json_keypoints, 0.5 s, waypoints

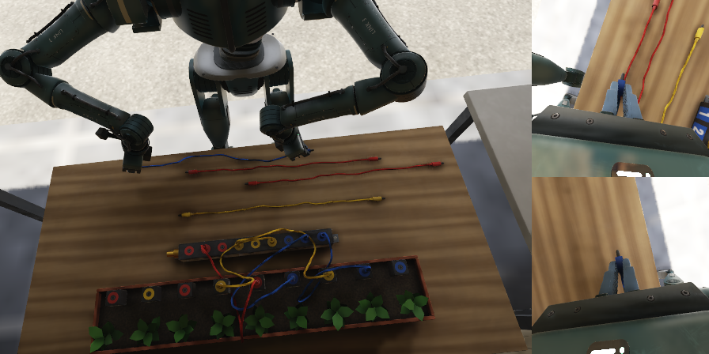R 313 -348 888, 2 -45 -89, -100 2 -4, 11. L 314 174 895, -4 45 -89, 99 15 3, 11. Base. Camera 752 58 1729, -40 -1 -92, 8 100 -4
{"right": {"points": [310.1, -293.7, 995.4, 328.3, -347.9, 888.8, 297.7, -347.2, 887.6]}, "left": {"points": [318.9, 120.8, 1002.0, 329.3, 176.7, 895.2, 299.0, 171.9, 894.1]}, "base": [0.0, 0.0, 0.000]}

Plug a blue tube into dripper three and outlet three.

{"right": {"points": [360.3, -167.1, 1057.2, 392.4, -178.7, 941.7, 373.9, -172.4, 937.7]}, "left": {"points": [400.6, 231.8, 1093.8, 432.9, 252.0, 979.6, 415.9, 242.1, 974.8]}, "base": [0.0, 0.1, 0.000]}
